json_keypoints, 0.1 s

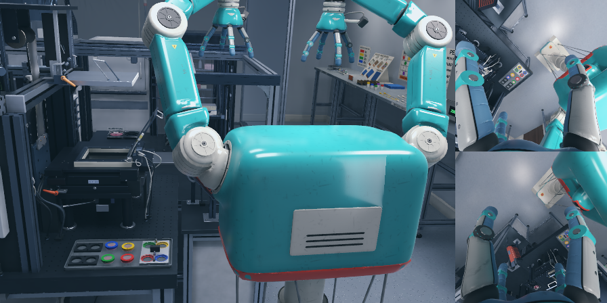R 331 -131 617, 0 0 -100, 0 100 0, 126, tips 0 -73 123, 72 0 123, 0 72 123, -72 0 123. L 390 157 617, 0 0 -100, 0 -100 0, 126, tips 0 73 123, 95 0 109, 0 -73 123, -95 0 109. Base. Camera -838 364 740, 93 -17 -32, -17 -99 4
{"right": {"points": [331.0, -131.6, 737.0, 330.6, -204.5, 616.9, 330.9, -58.4, 617.0], "thumb": [0.0, -72.6, 123.2], "index": [72.4, 0.0, 123.3], "middle": [0.0, 72.4, 123.3], "ring": [-72.4, 0.0, 123.3]}, "left": {"points": [389.8, 156.6, 737.4, 389.6, 83.5, 617.4, 389.5, 229.6, 617.4], "thumb": [0.0, 72.6, 123.2], "index": [95.2, 0.0, 109.3], "middle": [0.0, -72.8, 123.1], "ring": [-95.2, 0.0, 109.3]}, "base": [0.0, 0.0, 0.000]}

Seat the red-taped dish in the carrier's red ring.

{"right": {"points": [329.8, -131.5, 737.3, 329.6, -204.4, 617.2, 329.9, -58.3, 617.3]}, "left": {"points": [387.6, 157.7, 735.1, 387.5, 86.6, 615.1, 387.5, 228.9, 615.1], "thumb": [0.0, 65.6, 123.2], "index": [95.4, 0.0, 109.3], "middle": [0.0, -64.8, 123.1], "ring": [-95.4, 0.0, 109.3]}, "base": [0.1, 0.0, 0.000]}
